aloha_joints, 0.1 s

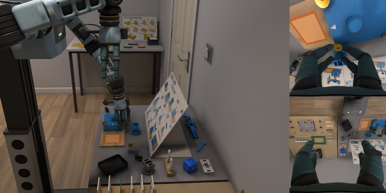R joints 1 96 18 128 -73 101 130, 343 -337 1292, 0 0 -100, 0 100 0, 112, tips 19 -66 131, 19 66 131, -19 66 131, -19 -66 131. L joints 33 21 -81 86 -152 69 146, 379 36 867, 17 -5 -98, 26 96 0, 19, tips 19 18 131, 19 -18 131, -19 -18 131, -19 17 131. Torso joints 919. Base. Camera 388 -1146 1572, 7 90 -43, 100 -7 2
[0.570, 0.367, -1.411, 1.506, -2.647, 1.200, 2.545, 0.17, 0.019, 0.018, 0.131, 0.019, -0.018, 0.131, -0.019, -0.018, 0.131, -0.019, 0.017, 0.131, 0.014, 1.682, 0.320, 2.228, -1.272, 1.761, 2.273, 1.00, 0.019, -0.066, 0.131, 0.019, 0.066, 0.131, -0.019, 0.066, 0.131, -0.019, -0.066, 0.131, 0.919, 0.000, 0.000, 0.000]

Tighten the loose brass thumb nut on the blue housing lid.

[0.570, 0.366, -1.411, 1.506, -2.648, 1.200, 2.545, 0.17, 0.019, 0.019, 0.131, 0.019, -0.017, 0.131, -0.019, -0.013, 0.131, -0.019, 0.012, 0.131, 0.014, 1.680, 0.320, 2.228, -1.274, 1.763, 2.273, 1.00, 0.019, -0.066, 0.131, 0.019, 0.066, 0.131, -0.019, 0.066, 0.131, -0.019, -0.066, 0.131, 0.919, 0.000, 0.000, 0.000]
